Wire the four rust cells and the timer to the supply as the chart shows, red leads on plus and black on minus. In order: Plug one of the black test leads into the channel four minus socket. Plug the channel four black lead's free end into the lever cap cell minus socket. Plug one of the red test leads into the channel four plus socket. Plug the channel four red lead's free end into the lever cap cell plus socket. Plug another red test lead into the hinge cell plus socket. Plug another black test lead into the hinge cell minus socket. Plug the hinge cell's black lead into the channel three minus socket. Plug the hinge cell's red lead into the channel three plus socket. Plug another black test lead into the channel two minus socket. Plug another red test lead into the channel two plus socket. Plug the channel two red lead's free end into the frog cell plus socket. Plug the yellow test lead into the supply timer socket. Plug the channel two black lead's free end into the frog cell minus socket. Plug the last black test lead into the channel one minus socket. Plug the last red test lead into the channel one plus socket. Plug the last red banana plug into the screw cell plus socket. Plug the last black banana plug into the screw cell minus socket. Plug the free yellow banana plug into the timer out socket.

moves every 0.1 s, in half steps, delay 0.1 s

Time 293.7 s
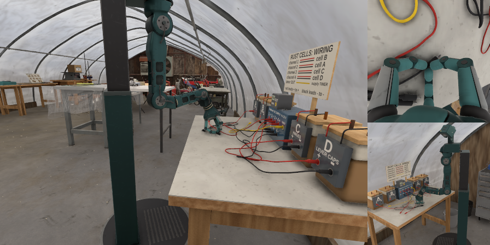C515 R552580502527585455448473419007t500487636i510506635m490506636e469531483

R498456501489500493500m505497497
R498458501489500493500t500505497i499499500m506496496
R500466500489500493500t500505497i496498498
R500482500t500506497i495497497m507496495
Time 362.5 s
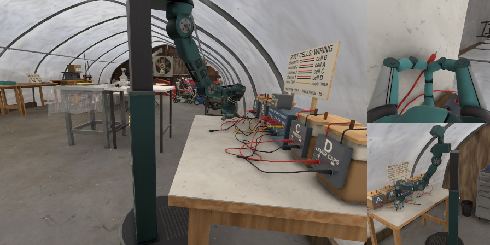C515 R580573575501576565562449559003t500487635i507504633m492505636e535518515

R500480500513502494500t500505497i496498498m508496495
R500494500
hold
hold
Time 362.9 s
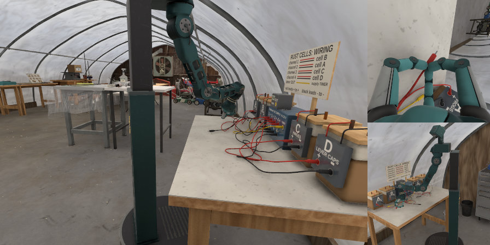C515 R580569575505571571560441554003t500488636i506504634m492505637e530521511

R506486495503510497500
R515474490505520496500
R524474482503536500500
R532480476500550506500
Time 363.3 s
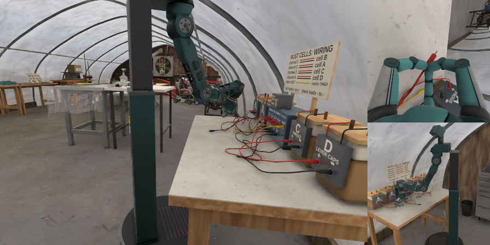C515 R583565573514569571565439546003t500488636i506504634m492505637e529522510

R532484476501558504500
R530486477503562503500
R527488477504564502500
R527490479504564499500
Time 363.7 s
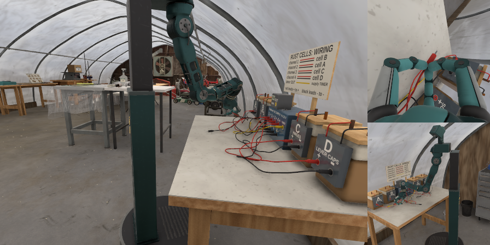C515 R591562568542569559580442512003t500488636i506504634m492505637e524525507

R527492479504564499500
R527492479503564500500
R526492478502564499500
R526492478503562497500
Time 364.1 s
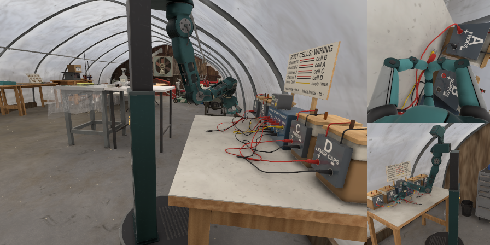C515 R597560562565568534576442471003t500488636i506504634m492505637e519527505

R526492478503562497500
R527494477503564497500
R530496477503564497500
R530500477502562496500t500506497i495497497m509495494
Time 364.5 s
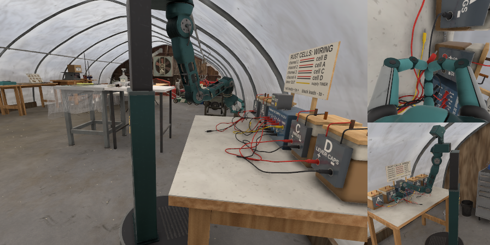C515 R604558556575566500552441438003t500488636i506504634m492505637e518527508

R530510480500560497500
R533520483502556499500t500507496i494497496m510494493
R536524487502538499500t500508495i493496495m511494491
R538524492500520497500t500509494i492495494m512493490
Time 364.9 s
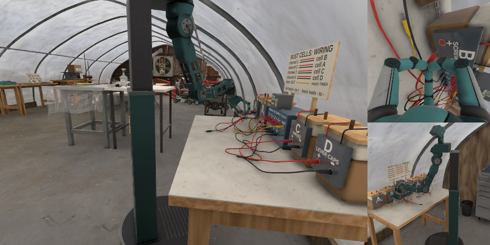C515 R611561551569565469520441422002t500488637i506504635m492505637e523524514

R530514493
R519504497500502500500
Rt500507495i494496495m511494492
R503500500t500506496i495497497m509495493
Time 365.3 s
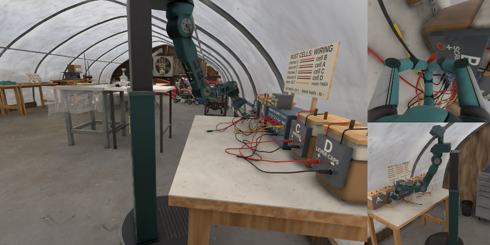C515 R617564550568564464515441421002t500488637i506503635m492505637e528521517

hold
hold
hold
R509500498
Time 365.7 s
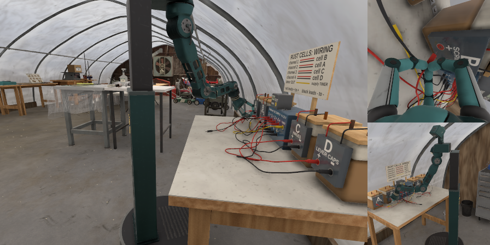C515 R617564550568564465515441421002t500488637i506503635m492505637e528521517

R519500497
R520498499
R514500498
R513500500
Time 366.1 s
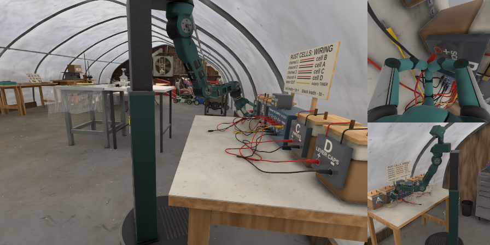C515 R621563550568565464515441421002t500488637i506503635m492505637e531520517

R513500500
R513500497
R516500497t500507495i494496495m510494492
R520500496t500508495i493496495m511493491
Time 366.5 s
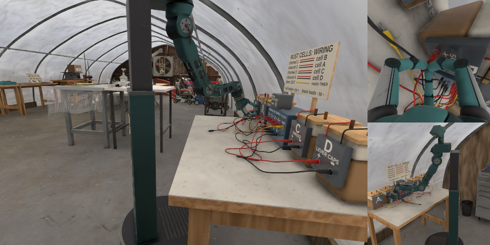C515 R622564550568565465515441421002t500488637i506503635m492505637e532519518

R520500496t500509494i492495494m512493490
R523496496
R526496496
R532498494
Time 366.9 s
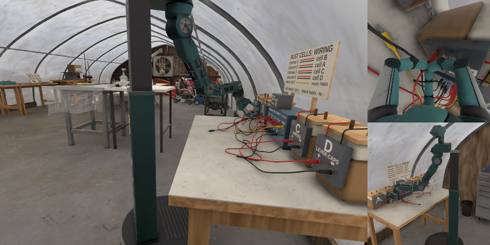C515 R624564550567565465516441421002t500488636i505503634m491505638e534517518

R532500494502500499500
hold
hold
R520498496
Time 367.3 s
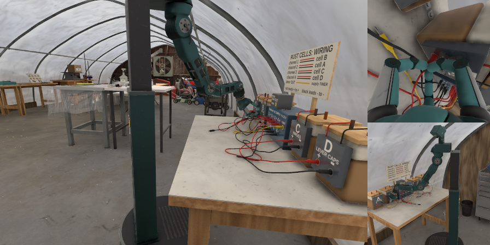C515 R625564549567566465516441421002t500488636i505503633m491505637e535517519

R510498497
R503498497
R496500498
R496500498
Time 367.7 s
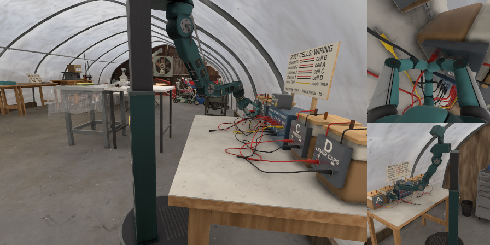C515 R625564549568565465516441421002t500488636i505503634m491505638e534517518

R496500498
Rt500508495i494497496m513493491
R497500500t500508494i493496495m514492490
Rm513492490
Rt500504496i498499497m508495492
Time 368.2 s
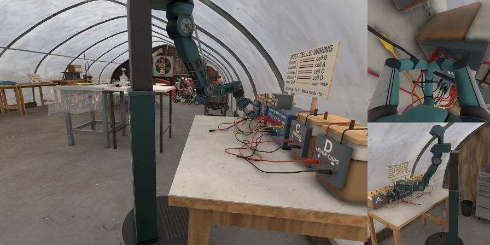C515 R624564549568565465515441421001t500489637i505503634m491505638e534518518

Rt500496498i506504500m498501496
Rt500491500i512507502m491505498
Rt500490501i512507503m490506500
R500498500t500492501m491505501
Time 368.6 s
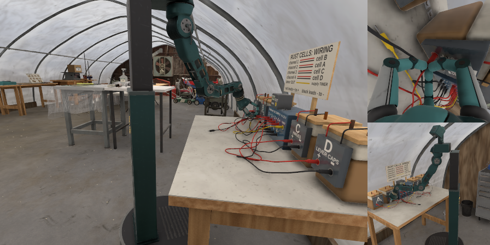C515 R624564549568565465515441421008t500486635i509505634m490506635e533518518

Rt500495500m496502501
hold
R498498501
R488482508
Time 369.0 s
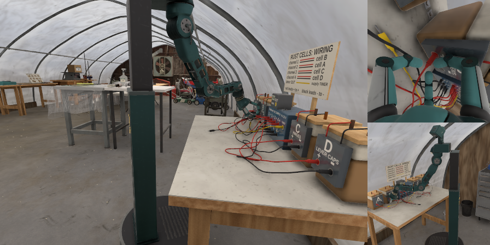C515 R624564549568565465515441421026t500477636i518510637m482511637e533518518

R475464514500496500500t500500501
R462458514501476502500t500501501
R455464509504454505500t500502500
R453478498504442507500
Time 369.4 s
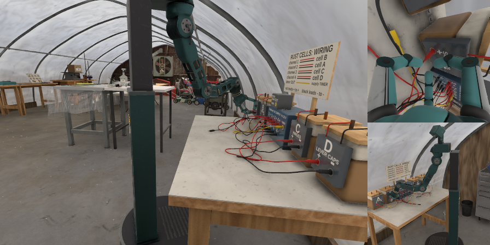C515 R618556552571566475526442423026t500477637i518510637m482511637e530520516

R454492489504438507500
R456500485502436506500t500501500
R459502485502434506500
R463502484502434509500
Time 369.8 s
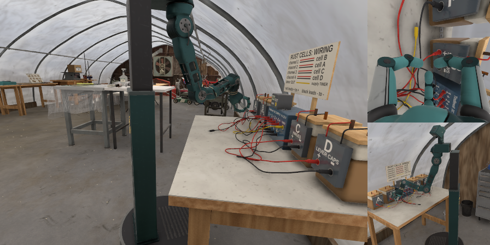C515 R607554551571569511562446443025t500479637i518510637m482511637e522526507

R466502482501436507500
R466504479502436499500
R465504477505438490500
R463504479503442479500
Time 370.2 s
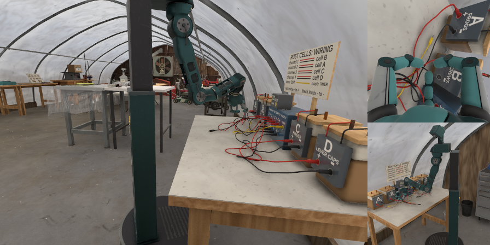C515 R599555548557569544582447478025t500479637i518510637m482511637e521527501

R463506479500444469500
R463508481494446465500
R467506483486448465500
R471506485480448464500
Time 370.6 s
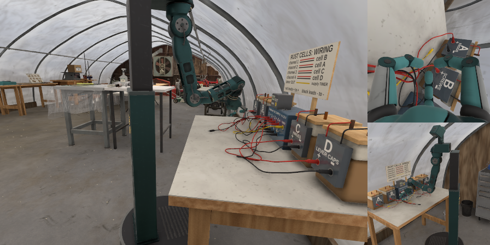C515 R591556544548559566570429513025t500479637i518510637m482511637e515529496

R474504485477450467500
R474504485471450469500
R476506487468450472500
R477506488467450473500
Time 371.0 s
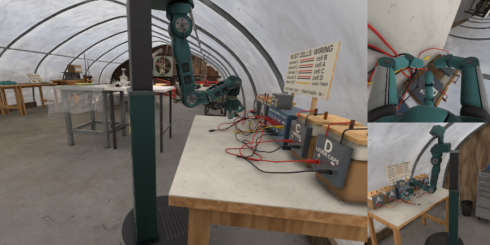C515 R584557541536562570538422549025t500479637i518510637m482511637e510530495

R480506488466450476500
R480506486465450480500
R480504486462448483500
R478504487459450485500
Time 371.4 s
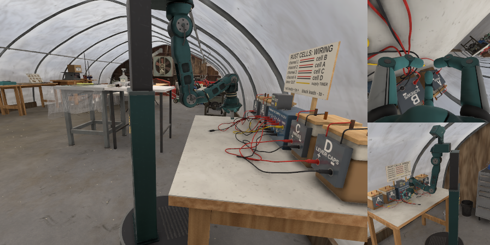C515 R579559537521575563501435576025t500479637i518510637m482511637e509530496

R478504487458450488500
R480504486459450492500
R479504484459450495500
R477504483459450501500
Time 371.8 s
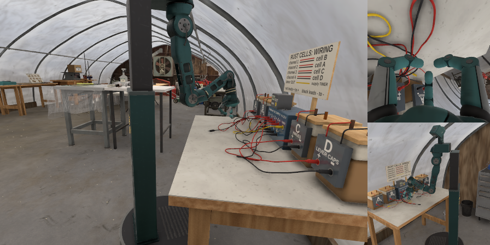C515 R574560534506590542464462586025t500479637i518510637m482511637e510529499

R474504482459450504500
R473504481457450508500
R471504478458450512500
R465506475462450517500
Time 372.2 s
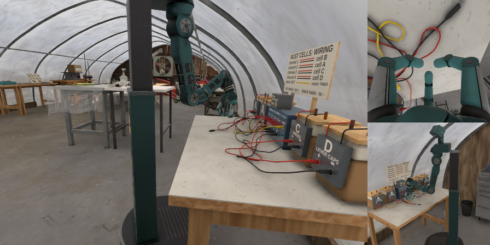C515 R568561528492599511434487574025t500479637i518510637m482511637e511529502

R461508473466452521500
R456510469470454526500
R456514469476460528500
R465522475484474524500
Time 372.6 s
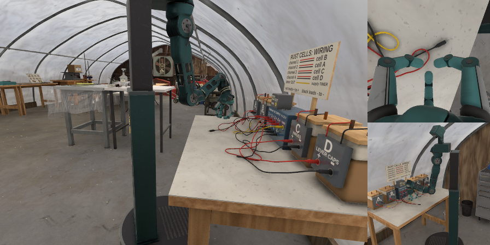C515 R559563521477595480413489549025t500479637i518510637m482511637e509529503

R477526483490486522500
R488520492495496515500
R496510498
hold
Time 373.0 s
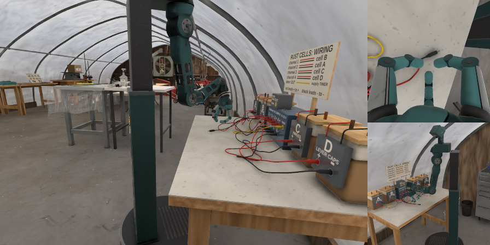C515 R554567518466590471411480542025t500479637i518510637m482511637e508530502

R500500500
hold
hold
R489520493500512503500
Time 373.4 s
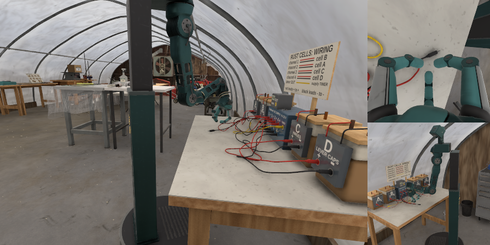C515 R554567518466590471411480542025t500479637i518510637m482511637e508530502

R477538488501522504500
R473544486501526504500
R476540487500524506500
R486532493497518508500
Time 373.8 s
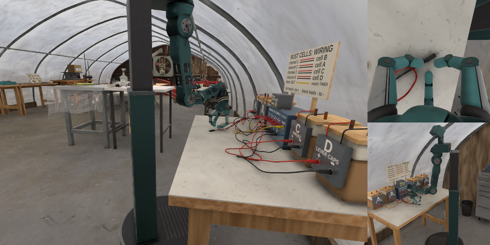C515 R549575515459589478420477555025t500479637i518510637m482511637e506530500

R496524498497510508500
R501518502497506508500
R501514502497504505500
R500508500
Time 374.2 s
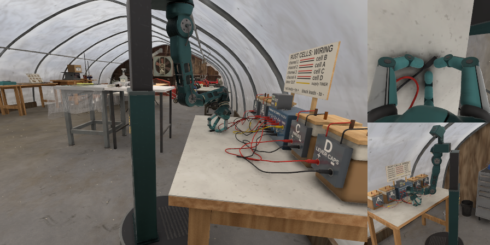C515 R548580515452585479426474562024t500479636i518510637m482510636e508530500

Rt500505500i495497500m504498500
hold
hold
Rt500504500i495497499m504498500
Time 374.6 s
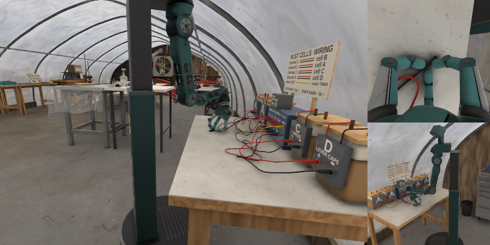C515 R548580515452585479426474562017t500484636i514508637m485509636e508530501

Rt500504500i495497500m503498501
Ri499500500m503498501
Rt500499500m504498501
Rm504498500
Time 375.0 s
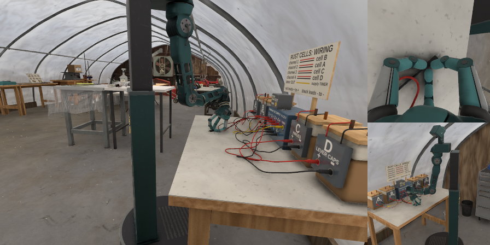C515 R548580515452585479426474562011t500486637i512507636m488507636e508530501

R499506498498500501500m504498500
Rm504498500
Rm502499500
Rt500503498i497498498m503498497
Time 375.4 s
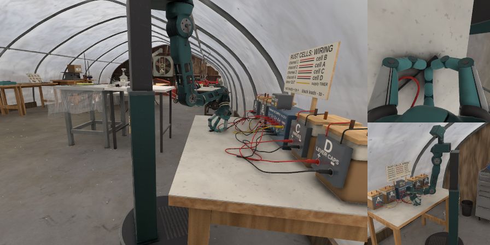C515 R548580515452585479426474562010t500485636i512507636m491505637e509530501

Ri496497497m504498496
hold
R497498497502498499500i497498499
R497490497503496495500t500503498i497498499m505497497
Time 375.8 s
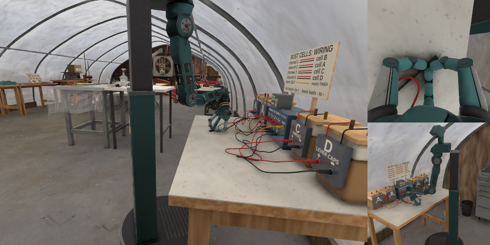C515 R548580515452585479426474562007t500486636i510506634m492505636e509530501

R499476498502490490500t500504498m505497496
R499462498502482487500i497498498m506496496
R500458500504480486500t500505498i496498498m507496495
R500464500502482487500t500505497
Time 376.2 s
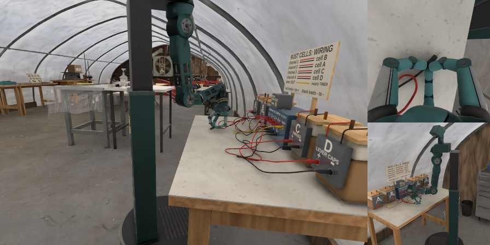C515 R548574515461589477419478554005t500487636i508505633m492505636e505530499

R500474500501488492500t500505497
Ri497498499m508496494
hold
R502500499t500505497
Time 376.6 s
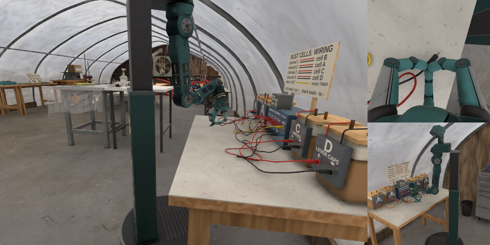C515 R548570515468591475414483548003t500488636i507504633m492505636e502531497

hold
R502496512502498496500
R509488532503494492500
R521478556507494486500
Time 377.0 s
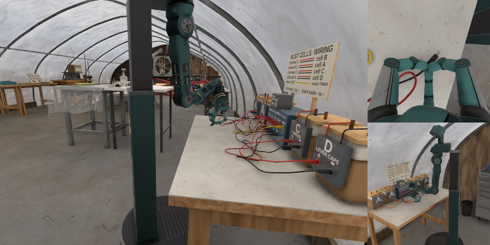C515 R549569516470592476413484547003t500488636i506504633m492505636e502531497

R532472575513498481500
R537472574519510476500
R538476554528532474500
R537482534536546477500
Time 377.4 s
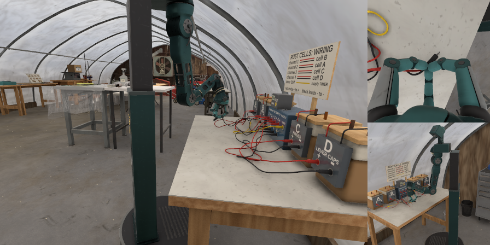C515 R556564532484598487413492549003t500488636i506504633m492505636e507530503

R535488523540550482500
R531490515541552486500t500506497i497498498m509495494
R530492511542552491500t500505497
R529494509543552495500
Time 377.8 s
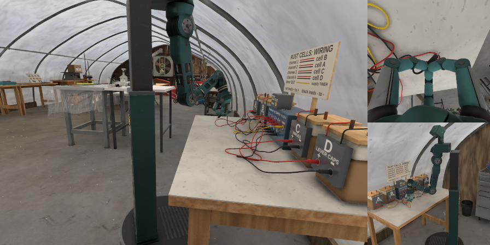C515 R564561537498598521437483575002t500488636i506504633m492505637e507530502

R525494508543552501500t500506497
R522494505541552505500
R523494502539552506500
R523494502539552509500i496498498
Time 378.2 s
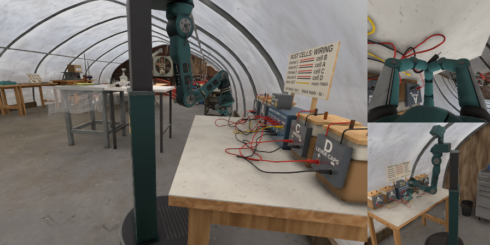C515 R570559540512586549470456585002t500489637i506504633m492505637e506530498

R521494503540552513500t500506496m510494493
R523494502540554516500
R521494500537554519500
R521494500535552520500t500507495i495497497m511494492
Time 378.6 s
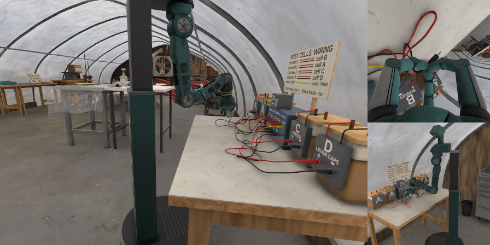C515 R575557541527571565509431572002t500489637i506504634m492505638e504530495

R523494499535552523500t500508495i494497496m512493491
R523494499532552525500t500507495i495497497m511494492
R524494501531552527500t500508495i494497496m512493491
R526494499529554528500t500509494i493496495m513493490
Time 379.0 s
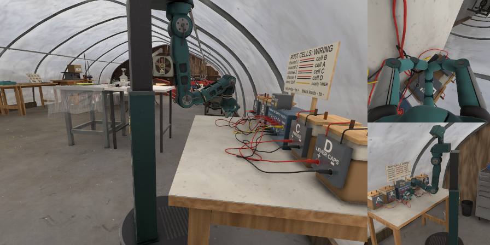C515 R581556541543560567546421541002t500489637i506504634m492505638e504530494

R529494497526554530500
R531494497522554532500
R533494498517556533500i493496495
R534494497512558532500
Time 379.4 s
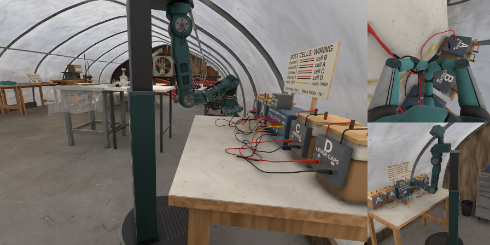C515 R588554540555560558573431502001t500489637i506503634m492505638e507530495

R537494497505558530500
R539496496498560528500
R539496496491560523500
R539496496492562515500t500507495i496497497m511494492
